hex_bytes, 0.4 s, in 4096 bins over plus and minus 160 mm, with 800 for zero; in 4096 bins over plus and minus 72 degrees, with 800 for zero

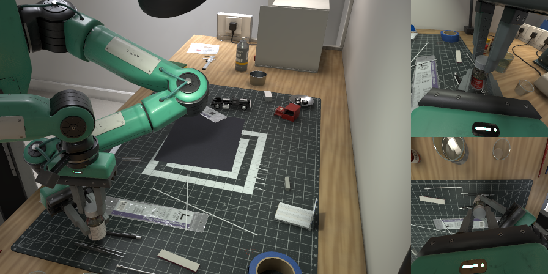R -219 512 538, 1 100 0, -100 1 10, 29. L -221 559 541, 68 30 -67, -70 -1 -71, 35. Camera 1388, 1 54 84, 100 -1 0

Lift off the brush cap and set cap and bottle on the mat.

7FC8057ED7FE8037FCCEE800800800800800800BED
